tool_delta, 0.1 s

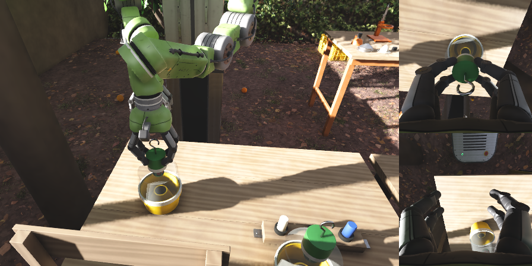R -165 447 721, 0 100 0, 100 0 -10, 91, tips 18 -54 147, 18 53 147, -18 54 147, -18 -54 147. L -113 420 462, -1 100 -2, -100 -1 2, 29, tips 19 22 145, 18 -23 146, -18 -23 145, -18 24 146. Base. Camera 1447, 0 60 80, 100 1 0

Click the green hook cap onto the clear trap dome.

R500500500500500500501t500500500i500500500m500500500r500500500 L500500503500500500485t499486495i500523491m500522492r500476491 B500500500
